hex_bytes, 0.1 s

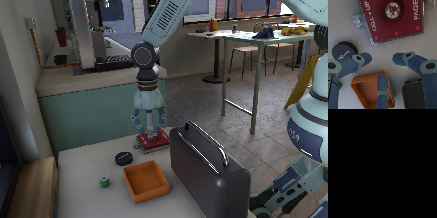R -68 367 694, -3 100 -1, 91 3 -41, 37, tips 0 -27 147, 23 13 147, -23 13 147. Base. Camera 458, -2 39 92, 100 6 0

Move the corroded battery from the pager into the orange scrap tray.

8FE7A28267EA81186AB16800800800800800800800800800800800800
